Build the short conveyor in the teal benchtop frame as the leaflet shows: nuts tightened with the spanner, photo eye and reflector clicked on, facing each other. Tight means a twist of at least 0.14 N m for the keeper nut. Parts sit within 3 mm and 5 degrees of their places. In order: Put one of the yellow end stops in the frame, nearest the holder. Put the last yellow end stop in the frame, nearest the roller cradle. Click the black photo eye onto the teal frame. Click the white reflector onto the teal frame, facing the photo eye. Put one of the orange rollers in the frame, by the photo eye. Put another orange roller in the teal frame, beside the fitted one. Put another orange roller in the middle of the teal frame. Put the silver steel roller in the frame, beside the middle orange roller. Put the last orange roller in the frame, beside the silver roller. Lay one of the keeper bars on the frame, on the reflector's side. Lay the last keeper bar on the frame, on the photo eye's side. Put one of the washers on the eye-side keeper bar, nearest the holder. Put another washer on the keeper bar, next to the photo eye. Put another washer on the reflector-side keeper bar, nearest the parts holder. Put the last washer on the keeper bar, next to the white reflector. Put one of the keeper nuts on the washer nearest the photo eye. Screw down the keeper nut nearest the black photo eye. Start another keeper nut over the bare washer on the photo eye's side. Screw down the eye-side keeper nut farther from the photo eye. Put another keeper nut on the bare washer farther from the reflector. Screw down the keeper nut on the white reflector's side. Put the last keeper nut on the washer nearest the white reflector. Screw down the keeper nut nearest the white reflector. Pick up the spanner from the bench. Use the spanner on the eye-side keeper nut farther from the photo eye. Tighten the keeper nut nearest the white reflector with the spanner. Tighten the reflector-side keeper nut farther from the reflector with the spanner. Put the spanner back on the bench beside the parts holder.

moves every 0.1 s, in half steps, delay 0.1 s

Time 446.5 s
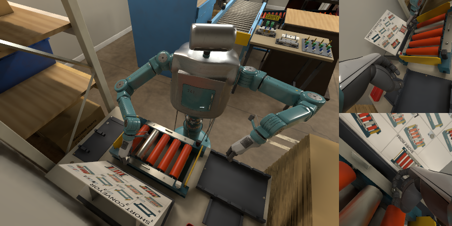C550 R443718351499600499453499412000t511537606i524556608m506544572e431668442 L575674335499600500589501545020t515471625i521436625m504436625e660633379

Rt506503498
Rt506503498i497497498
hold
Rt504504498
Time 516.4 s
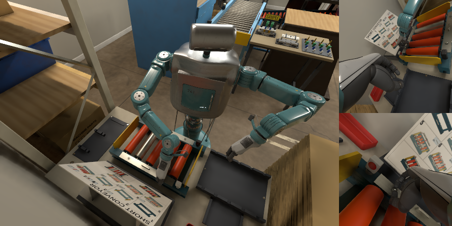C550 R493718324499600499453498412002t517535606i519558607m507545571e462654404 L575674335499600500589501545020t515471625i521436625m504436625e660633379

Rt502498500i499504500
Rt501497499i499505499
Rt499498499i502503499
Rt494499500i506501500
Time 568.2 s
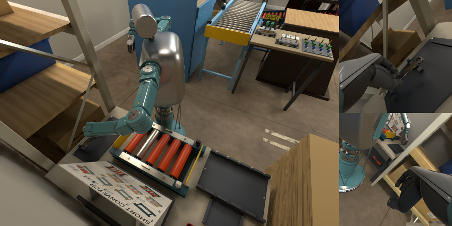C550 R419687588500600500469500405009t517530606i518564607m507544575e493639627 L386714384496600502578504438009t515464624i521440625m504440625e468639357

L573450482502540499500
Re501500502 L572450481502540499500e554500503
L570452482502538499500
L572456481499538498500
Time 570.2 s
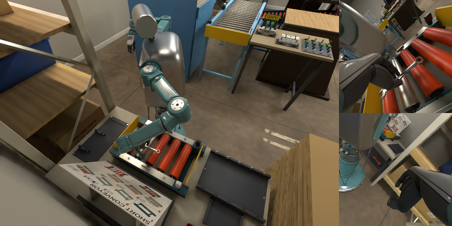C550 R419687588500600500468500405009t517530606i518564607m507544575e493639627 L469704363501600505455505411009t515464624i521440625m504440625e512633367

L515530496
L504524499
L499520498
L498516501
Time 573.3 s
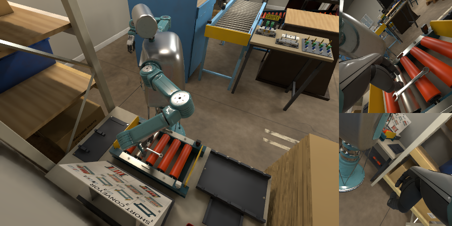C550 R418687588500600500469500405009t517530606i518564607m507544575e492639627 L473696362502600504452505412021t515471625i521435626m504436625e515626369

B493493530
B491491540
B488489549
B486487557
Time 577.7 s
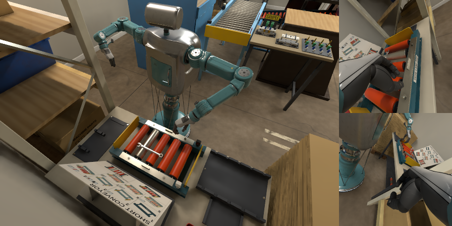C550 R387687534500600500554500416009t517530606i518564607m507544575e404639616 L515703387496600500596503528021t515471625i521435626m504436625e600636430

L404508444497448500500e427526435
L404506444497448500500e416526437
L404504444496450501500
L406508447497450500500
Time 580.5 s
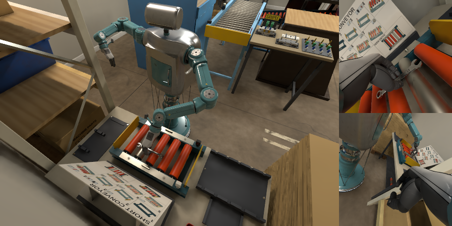C550 R387687534500600500554500416009t517530606i518564607m507544575e404639616 L471712362498600496544504589013t515467625i521439626m504439625e553652406

Lt500499500m500501500
Lt501495498i500503498m500501499
Lt501491497i500505498m500502499
Lt501487496i500506497m500503498
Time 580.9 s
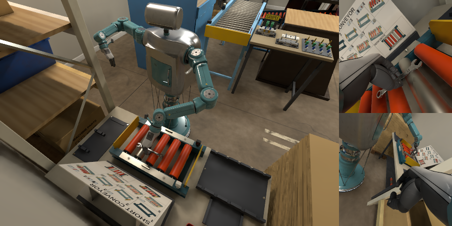C550 R387687534500600500554500416009t517530606i518564607m507544575e404639616 L471712362498600496544504589011t515467625i521442626m504440625e553652406

Lt501489497
Li499508497m500504498
Lt501489497
hold
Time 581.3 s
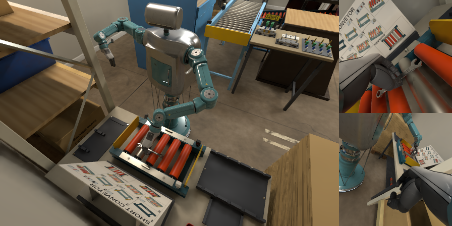C550 R387687534500600500554500416009t517530606i518564607m507544575e404639616 L471712362498600496544504589009t515465625i521442625m504441625e553652406

hold
L500482500
L506464501502502499500
L524462501499514496500
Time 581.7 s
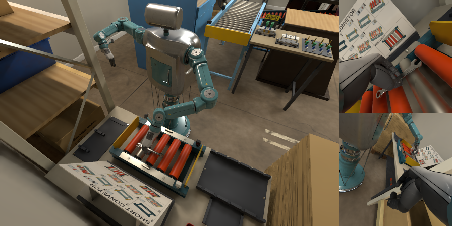C550 R387687534500600500554500416009t517530606i518564607m507544575e404639616 L471710362498600496545504589009t515465625i521441625m504441625e553652406

L546472499498528491500
L567484500496544488500
L582490503494556487500
L591492504493562485500
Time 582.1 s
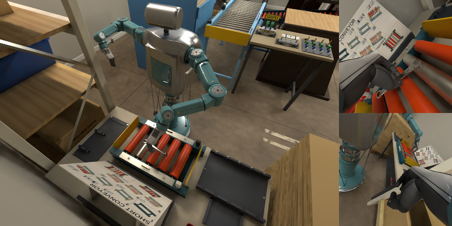C550 R387687534500600500554500416009t517530606i518564607m507544575e404639616 L483705362504600493565503576009t515465625i521441625m504441625e563648407

L591490504492562486500
L589492502489562486500
L592492503487562487500
L593494504487562490500
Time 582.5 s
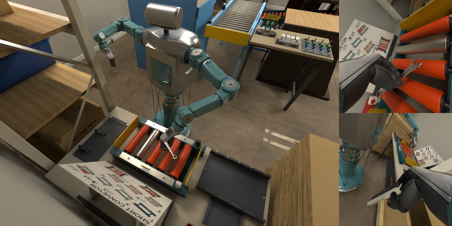C550 R387687534500600500554500416009t517530606i518564607m507544575e404639616 L502703362509598483592499540009t515465625i521441625m504441625e580643414

L591494504487560493500
L582496503485556494500
L571500502488548494500
L547512501492530496500
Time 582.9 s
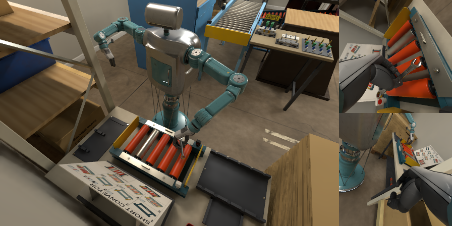C550 R387687534500600500554500416009t517530606i518564607m507544575e404639616 L520702363504595469600496499009t515465625i521442625m504441625e592640422

L524522498496514498500
L508518501
hold
hold
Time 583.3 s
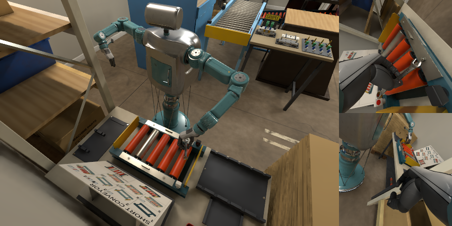C550 R387687534500600500554500416009t517530606i518564607m507544575e404639616 L525705363501594467599495489009t515465625i521442625m504441625e594640424

hold
hold
Lt500489496i500507498m500503499
hold
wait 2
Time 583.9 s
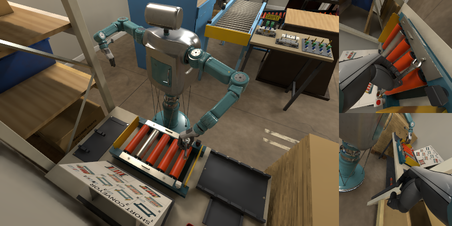C550 R387687534500600500554500416009t517530606i518564607m507544575e404639616 L525705363502594467599495490009t515465624i521441625m504441625e594640424

L500504497500502497500
L500510497502502496500
L500512500
L500510500
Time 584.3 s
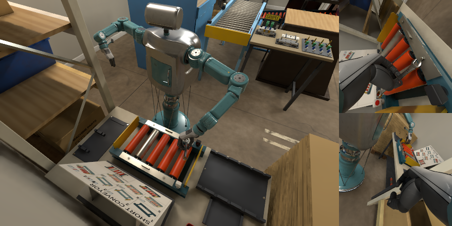C550 R387687534500600500554500416009t517530606i518564607m507544575e404639616 L525706362503595467599493489009t515465624i521441625m504441625e593640423

L500506500
L498504501
L497502503
L494502502
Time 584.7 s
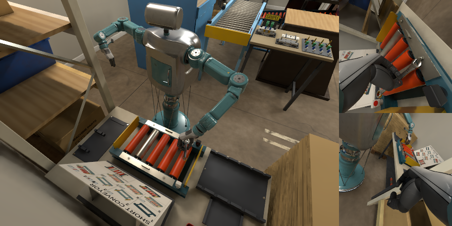C550 R387687534500600500554500416009t517530606i518564607m507544575e404639616 L524708362503594467599493489009t515465624i521441625m504441625e593640423

L491500502500504500500
L490500503500508500500
L488500504500516500500
L485500504500522500500
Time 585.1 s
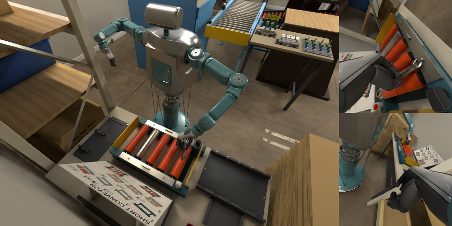C550 R387687534500600500554500416009t517530606i518564607m507544575e404639616 L523708363502594467599493485009t514465624i521441625m504440625e592641422

L484500505500526500500
L482500507500530500500
L481500508500534500500
L482500509500532500500e480498485
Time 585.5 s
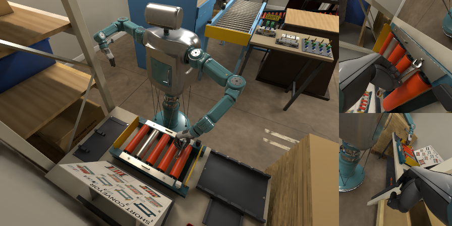C550 R387687534500600500554500416009t517530606i518564607m507544575e404639616 L519708364495594468593493465009t514465624i521442625m504440625e589642420

L485500510500528500500e482498487
L489498509500524500500
L492502509502518499500
L495500507500512500500
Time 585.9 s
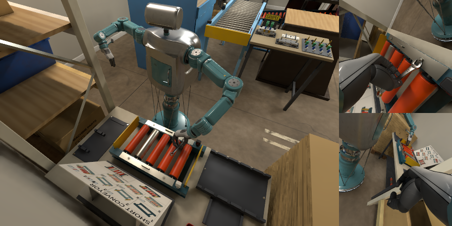C550 R387687534500600500554500416009t517530606i518564607m507544575e404639616 L516708366489594469584493447009t514465624i521442625m504440625e585643417

L498500504500506500500
L503500503
L501500502
hold
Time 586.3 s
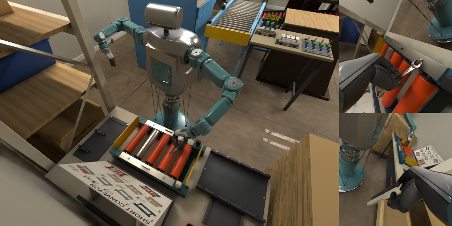C550 R387687534500600500554500416009t517530606i518564607m507544575e404639616 L515708367488595470582493443009t514465624i521441625m504440625e585643416

hold
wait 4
L504500505500496503500
L508502509501494504500
L508504509500496503500
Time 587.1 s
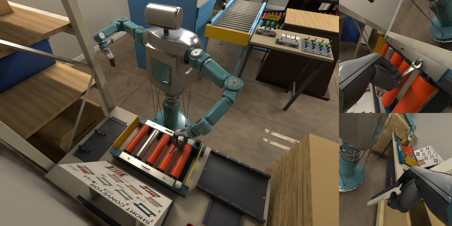C550 R387687534500600500554500416009t517530606i518564607m507544575e404639616 L516708368487594469583494445009t514465624i521442625m504440625e585643417

L505504509
L501502507500506500500
L495500507500514500500
L492500506500520500500t502489497m501504498
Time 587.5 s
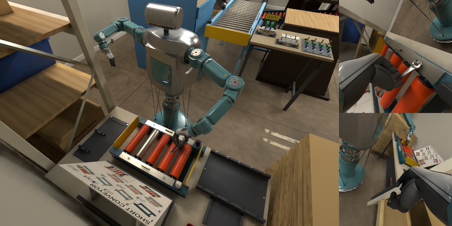C550 R387687534500600500554500416009t517530606i518564607m507544575e404639616 L516709369486594470582494444009t514465624i521442625m504440625e587643418

L491500508500524500500
L489500509500524500500
L490500510500526500500
L489500512500526500500
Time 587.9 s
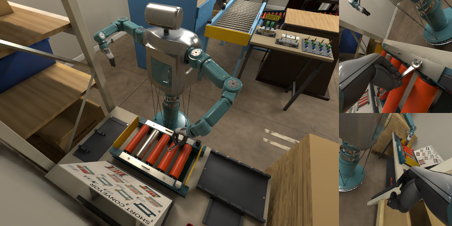C550 R387687534500600500554500416009t517530606i518564607m507544575e404639616 L514709371481594472572494431009t515466625i521442625m505441624e584644416

L490500513500528500500
L489500514500528500500
L489502514502526499500m500502500
L491502515502526499500
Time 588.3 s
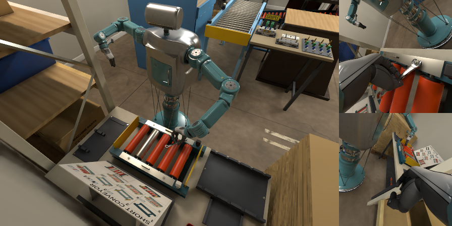C550 R387687534500600500554500416009t517530606i518564607m507544575e404639616 L513709373476594476557494418009t515467625i521443625m505442624e581645414

L493500513500524500500
L493500513500522500500
L493500513500518500500
L495500509502512499500
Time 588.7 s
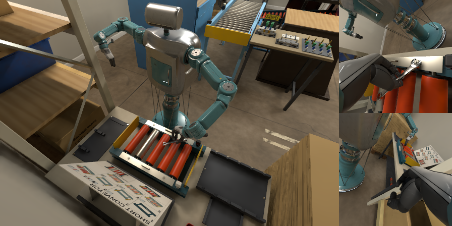C550 R387687534500600500554500416009t517530606i518564607m507544575e404639616 L511709375472594480543494410009t515467625i521443625m505442625e577646413

hold
hold
hold
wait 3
L498502504500492500500
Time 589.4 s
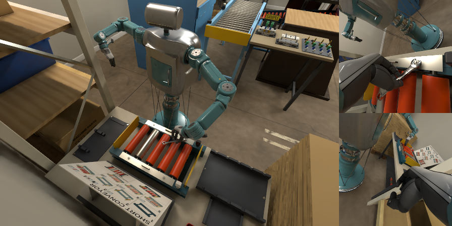C550 R387687534500600500554500416009t517530606i518564607m507544575e404639616 L511709376472594482540494408009t515467625i521443625m505443625e576646412

L500502500501484502500
L502502499501480502500
L503500497500480500500
L502500496500486500500
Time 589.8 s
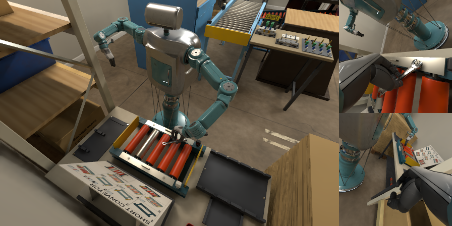C550 R387687534500600500554500416009t517530606i518564607m507544575e404639616 L511709375474594479549495413009t515467625i521443625m505442625e578646413

L500500497500492500500
L499498496
L496496495500496500500
L494496492
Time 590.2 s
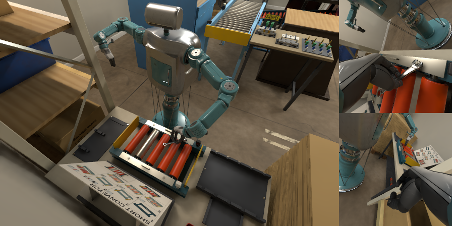C550 R387687534500600500554500416009t517530606i518564607m507544575e404639616 L511709374475594478554495416009t514466625i521442625m505441625e579646414

L492496491
L492496491500498500500
L494496492
L496498495
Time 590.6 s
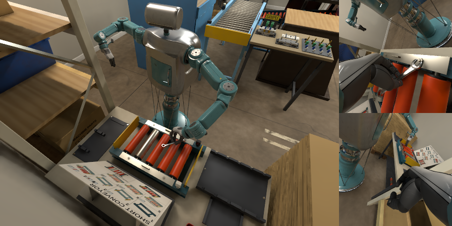C550 R387687534500600500554500416009t517530606i518564607m507544575e404639616 L510708373475594477556495417009t514466625i521442625m505441625e578646413

L497498497
hold
hold
hold
L501482502
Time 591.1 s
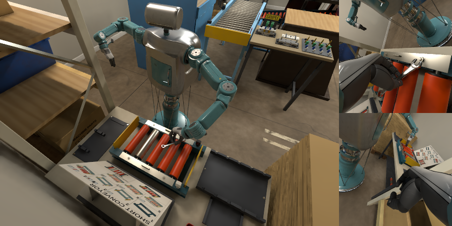C550 R387687534500600500554500416009t517530606i518564607m507544575e404639616 L509708372475594477556495417009t515466625i521442625m505441625e577646412

L498466504500496500500e510480502
L493466511500484500500
L489476519500470500500
L486490527500454500500
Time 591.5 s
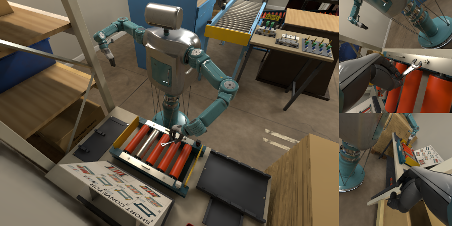C550 R387687534500600500554500416009t517530606i518564607m507544575e404639616 L509703373477594476560494420009t515466625i521442625m505441625e579643413

L482498532500440500500
L481502534500434497500
L481500534502432499500
L480500532500432500500
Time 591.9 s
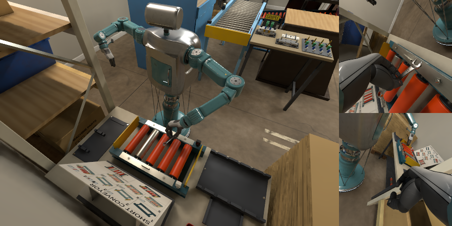C550 R387687534500600500554500416009t517530606i518564607m507544575e404639616 L506702379489594468586493450009t515466625i521442625m505441625e588641418

L479500535500434500500t503488496
L478500533500434500500
L478500530500432500500
L480500529500432500500
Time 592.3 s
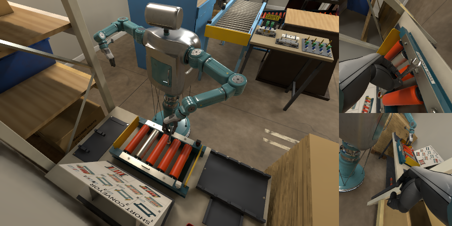C550 R387687534500600500554500416009t517530606i518564607m507544575e404639616 L502702386506594467600492496009t516465624i521442625m505441625e590640420

L480498529500432500500
L479498528500432500500
L479498528500432500500e437514463
L479498528501432502500e424514463
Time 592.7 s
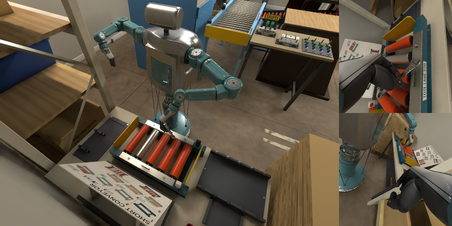C550 R387687534500600500554500416009t517530606i518564607m507544575e404639616 L499702392521594474590492543009t516465624i521441626m505441625e583644415

L480498526502434499500t500489496
L484502525502440499500
L486504521502448499500
L490514516502466499500
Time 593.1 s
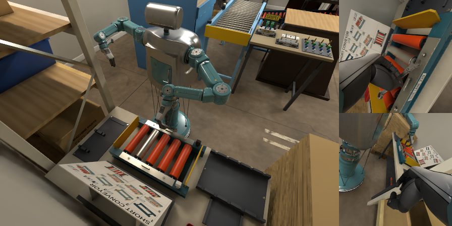C550 R387687534500600500554500416009t517530606i518564607m507544575e404639616 L495702398530594487561492579009t516465624i521441626m505441625e567647408

L493520511500484500500
L499514506
L501506502
hold
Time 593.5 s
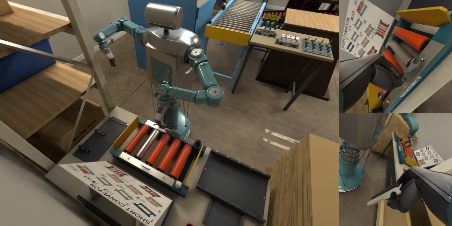C550 R387687534500600500554500416009t517530606i518564607m507544575e404639616 L494705401532594492547491588009t515465624i521441626m505441626e561650407

hold
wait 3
Lt500489497m500504498
hold
hold
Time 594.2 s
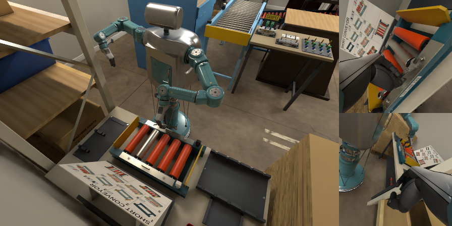C550 R387687534500600500554500416009t517530606i518564607m507544575e404639616 L494705401532594492547491588009t515465624i521441626m505441625e561650407

L499502506492498499500
L502506509484496500500
L502510509
L501508504494498499500
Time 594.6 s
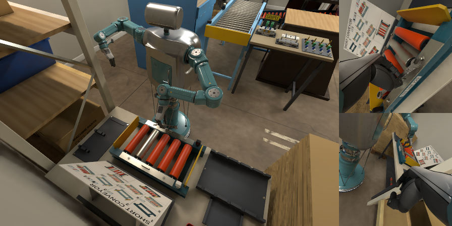C550 R387687534500600500554500416009t517530606i518564607m507544575e404639616 L494706402532594487546496589009t515465624i521441626m505441625e559652407

L500508503
L498506504500500500500
hold
L498500504
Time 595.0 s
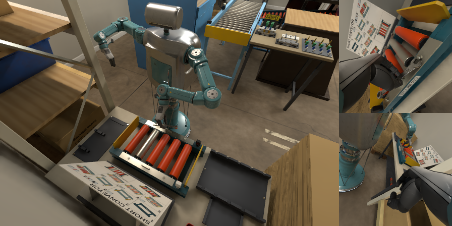C550 R387687534500600500554500416009t517530606i518564607m507544575e404639616 L494707403533593486545498589009t515465624i521441626m505441625e558653407

L498500507500496500500
L498500510500492500500
L500500513500486500500
L501500514500478500500e476504496
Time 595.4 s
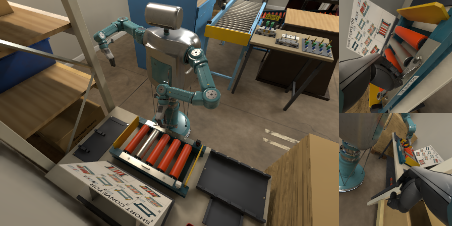C550 R387687534500600500554500416009t517530606i518564607m507544575e404639616 L494707404533594486543498590009t515465624i521441626m504441625e557654407

L503500516500472500500e469506497
L501500517500470500500e462500495
L501500520500468500500e457484491
L498500520500468500500e453464489
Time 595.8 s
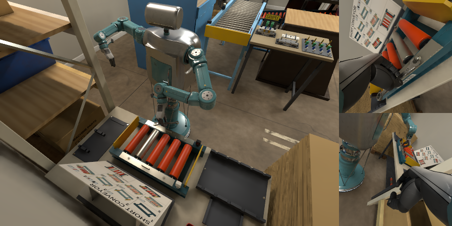C550 R387687534500600500554500416009t517530606i518564607m507544575e404639616 L494708407534594493525498597009t515465624i521441626m504441625e551655406

L497498515500470500500e452458492
L497498513500474500500e462468495
L496500508502482499500e472480497
L497500505502488499500e483488498
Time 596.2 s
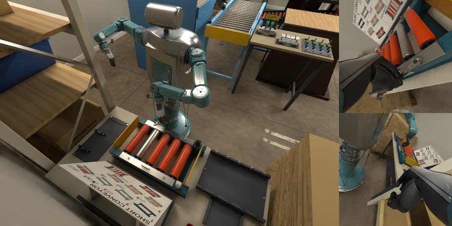C550 R387687534500600500554500416009t517530606i518564607m507544575e404639616 L494708411535594500504498600009t515465624i521441626m504441625e542648404

L497500503
L497500500e492488499
L497500500e496488498
hold
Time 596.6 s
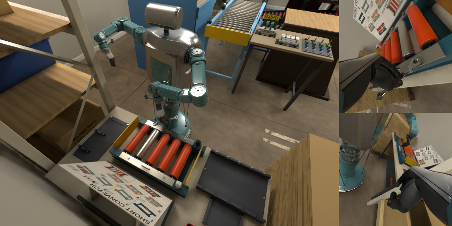C550 R387687534500600500554500416009t517530606i518564607m507544575e404639616 L493708412535593503498498600009t515465624i521441626m504441625e539645404

hold
hold
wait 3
L499502496504502505500
L497504493508506509500e522486498
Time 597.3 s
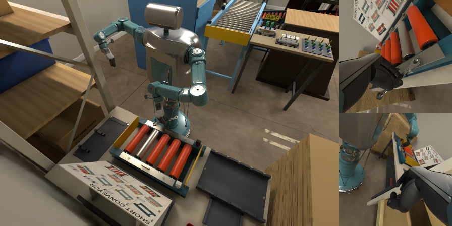C550 R387687534500600500554500416009t517530606i518564607m507544575e404639616 L493708412535594503498498600009t515465624i521441626m504441625e539645404

L495504494508504509500e514482499
L493504495504504505500e502482499
L495502494500508500500e494478499
L497500490500516500500e500472500
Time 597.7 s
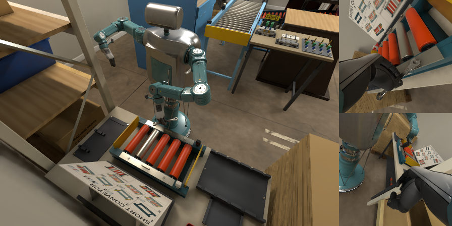C550 R387687534500600500554500416009t517530606i518564607m507544575e404639616 L492709411531595506501493600009t515465624i521441626m504441625e542642404

L498498488500522500500e514478499
L500500487500526500500e520488499
L499500486498528501500
L497500484500528500500
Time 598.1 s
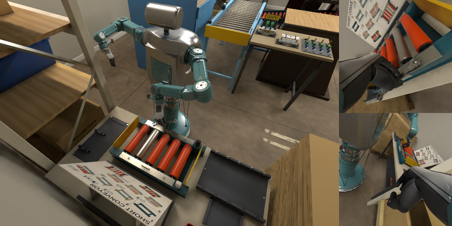C550 R387687534500600500554500416009t517530606i518564607m507544575e404639616 L492709408532595501516494599009t515465624i521441626m504442625e544638404

L497498484500528500500
L496500485500528500500
L497500487500524500500
L497500490501520502500
